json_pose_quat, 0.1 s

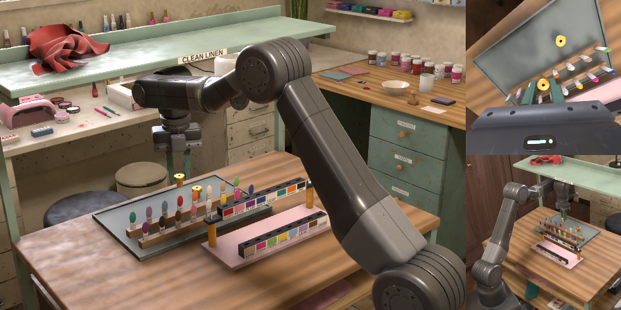R 676 237 115, 0 0 -100, -14 -99 0, 26. Base. Camera -573 523 706, 87 -29 -39, -33 -94 -3
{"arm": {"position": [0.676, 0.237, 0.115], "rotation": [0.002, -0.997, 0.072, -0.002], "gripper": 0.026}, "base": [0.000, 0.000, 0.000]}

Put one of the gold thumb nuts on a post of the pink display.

{"arm": {"position": [0.638, 0.232, 0.118], "rotation": [0.001, -1.000, -0.001, -0.001], "gripper": 0.016}}
